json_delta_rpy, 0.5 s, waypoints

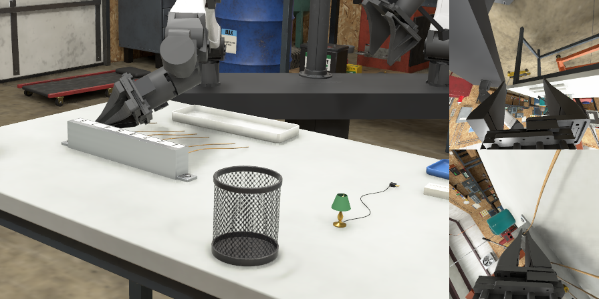R 568 -546 29, 18 -88 -44, 47 47 -75, 8. L 270 68 109, 4 -62 -78, 97 21 -13, 75. Camera 1857 -494 389, -95 13 -30, 13 99 3

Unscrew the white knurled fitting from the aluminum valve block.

{"right": {"position": {"x": -2.9, "y": 3.9, "z": -2.4}, "rotation": {"roll": 14.9, "pitch": -13.9, "yaw": -1.5}, "grip": 0.30}, "left": {"position": {"x": 0.0, "y": -0.1, "z": 0.0}}}
